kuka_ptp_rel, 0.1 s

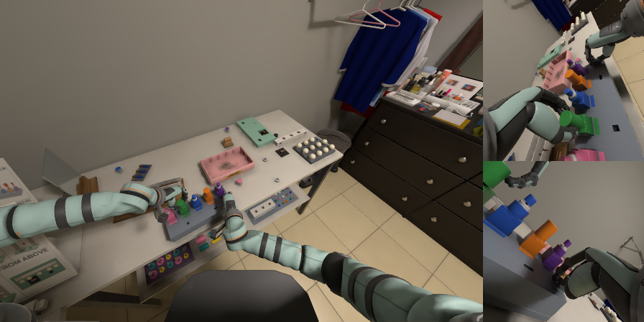R joints 26 8 -67 85 -28 -72 105, 438 61 53, 57 10 -82, 81 14 58, 0, tips 12 38 100, 21 39 102, 3 38 101. L joints 38 74 -67 123 46 -51 67, 391 237 109, -1 0 -100, -91 42 1, 30, tips 13 -18 105, 20 -60 105, 6 -60 105. Torso joints 342. Base. Head 0 45. Camera 91 3 672, 68 0 -73, 0 -100 0

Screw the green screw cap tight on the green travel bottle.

L: PTP_REL {A1 -1.58, A2 -3.69, A3 2.11, A4 0.93, A5 0.76, A6 -12.97, A7 13.47}
L: GRIP(30.3)
